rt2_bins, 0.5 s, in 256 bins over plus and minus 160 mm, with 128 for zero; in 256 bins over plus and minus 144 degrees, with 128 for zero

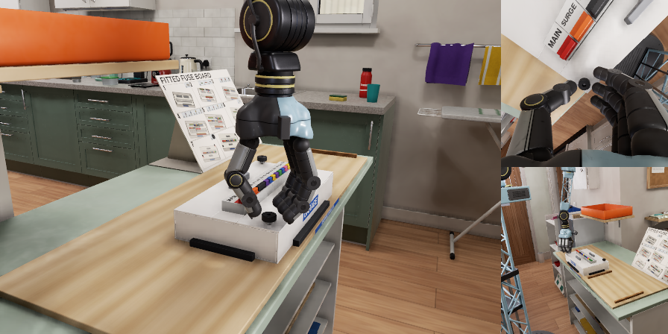R 508 -48 107, 1 0 -100, -99 -15 -1, 27, tips 0 -26 176, 30 24 178, 0 24 178, -30 24 178. Camera 584 564 352, -7 -96 -29, -100 7 2

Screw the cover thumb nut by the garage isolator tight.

0 129 128 123 128 128 128 223 128 133 128 128 124 128 128 125 129 128 124 128
